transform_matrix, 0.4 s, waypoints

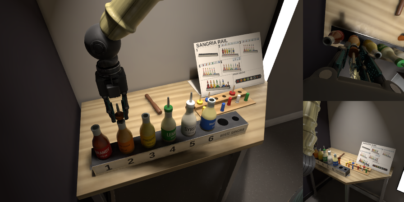R 644 149 246, 1 1 -100, -30 -95 -1, 28. Camera 208 276 623, 68 -40 -61, -55 -84 -6
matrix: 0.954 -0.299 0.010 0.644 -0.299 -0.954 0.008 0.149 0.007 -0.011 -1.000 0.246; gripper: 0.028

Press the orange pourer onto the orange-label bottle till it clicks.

matrix: 0.954 -0.299 0.007 0.643 -0.299 -0.954 0.005 0.148 0.005 -0.007 -1.000 0.220; gripper: 0.000
